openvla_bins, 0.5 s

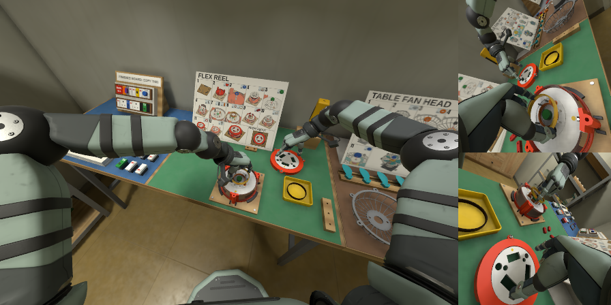R 247 7 637, -1 69 73, -100 2 -3, 55, tips 13 -7 104, 12 86 105, 5 37 62, -8 34 55. L 37 77 531, 0 69 73, -88 34 -32, 43, tips 13 -3 105, 13 -78 105, 6 -38 53, -8 -36 47. Base. Camera 521, 0 -69 -72

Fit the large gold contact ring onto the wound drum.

128 128 128 128 128 128 176 128 128 128 128 128 128 128 128 128 128 128 128 126 134 133 130 128 128 86 129 128 128 128 128 128 128 128 128 128 128 128 128 128 128
